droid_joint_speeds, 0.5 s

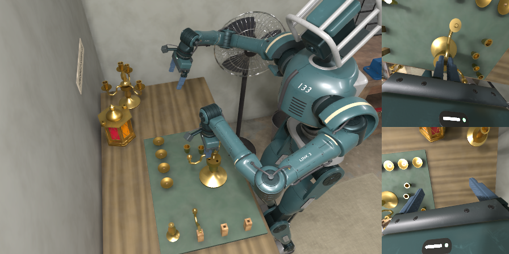R joints 68 60 -47 107 -111 103 30, 496 -338 282, 33 -8 -94, 9 -99 11, 110. L joints 77 20 -77 97 -103 99 74, 448 36 178, 4 0 -100, 0 -100 0, 9. Torso joints 447. Base. Camera 652 745 1081, -14 -69 -72, -97 23 -3

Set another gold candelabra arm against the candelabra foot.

[0.00, 0.00, 0.00, 0.00, 0.00, 0.00, 0.00, 0.00, -0.02, 0.00, -0.01, 0.00, -0.01, -0.01, 0.00, 1.00, 0.000, 0.000, 0.000, 0.000]
